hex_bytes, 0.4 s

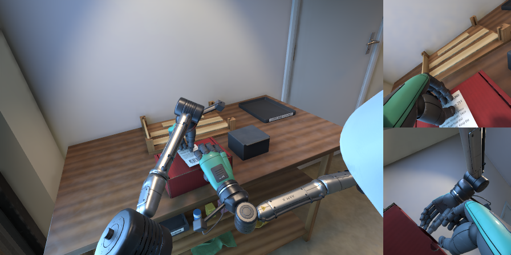R -10 395 520, -25 36 90, -28 -92 29, 19, tips 14 30 125, 21 64 126, 4 64 125, -12 64 122, -27 67 109. L -49 412 620, 4 100 6, 40 4 -92, 9, tips 16 -35 125, 22 -59 126, 4 -60 125, -12 -59 122, -27 -61 109. Base. Camera 507, -5 48 88, 100 10 0

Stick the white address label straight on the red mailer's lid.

7E779D7087FB807801CD1800800800800800800800800800800800800800800800800800800800800800E547FF7F27F3800800800800800800800800800800800800800800800
